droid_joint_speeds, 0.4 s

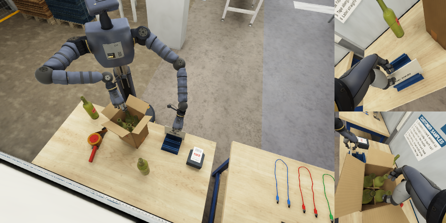R joints 100 29 -110 124 49 -70 95, 465 -29 412, 0 2 -100, 97 22 1, 53, tips 15 13 124, 24 81 125, 7 80 125, -10 40 66, -21 40 59. L joints 59 44 -92 56 113 -26 -44, 621 318 164, 0 0 -100, -81 58 0, 15, tips 15 -31 124, 23 -60 126, 6 -62 125, -10 -40 66, -22 -40 59. Torso joints 857. Base. Camera 1161 73 1320, -52 17 -84, 29 96 1

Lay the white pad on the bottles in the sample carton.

[0.00, 0.00, 0.00, 0.00, 0.00, 0.00, 0.00, 0.44, 0.000, 0.000, 0.000, 0.000, 0.000, 0.000, 0.000, 0.000, 0.000, 0.000, 0.000, 0.000, 0.000, 0.000, 0.000, -0.04, -0.03, 0.04, -0.06, 0.03, -0.01, -0.07, 1.00, 0.000, -0.012, 0.000, 0.000, 0.018, -0.001, 0.000, 0.016, 0.000, 0.000, 0.000, 0.000, 0.000, 0.000, 0.000, 0.000, 0.000, 0.000, 0.000]
